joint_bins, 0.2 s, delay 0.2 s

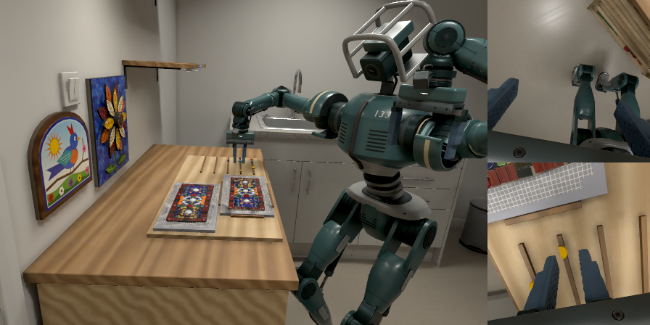R joints 59 102 -64 124 -87 83 -35, 295 -437 69, 0 0 -100, 85 -53 0, 24. L joints 130 65 -91 113 -58 115 -125, 329 292 307, 0 0 -100, 0 -100 0, 110. Torso joints 337. Base. Camera 995 629 449, -54 -79 -29, -84 55 5

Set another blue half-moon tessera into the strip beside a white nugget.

127 149 118 116 136 117 95 56 128 128 128 128 128 128 128 255 128 128 128 128
